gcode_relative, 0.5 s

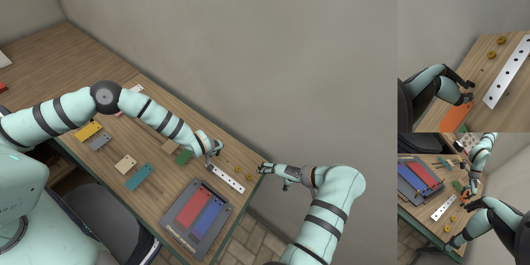R 554 -383 1025, 0 0 -100, 0 100 0, 81, tips 13 -10 103, 18 89 104, 3 90 105. L 552 -162 918, 0 -1 -100, -97 25 0, 5, tips 13 -25 104, 13 -50 105, 6 -37 62. Base. Camera 220 -240 1599, 47 24 -85, 61 -79 11

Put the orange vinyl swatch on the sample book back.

T2 G91 G1 X23.5 Y16.0 Z-15.3 A-0.1 B-0.2 C9.0 S3.6
T2 M100 (thumb) -0.5 1.1 0.6
T2 M100 (index) -0.6 -3.8 0.8
T2 M100 (middle) -0.1 -0.1 -0.5
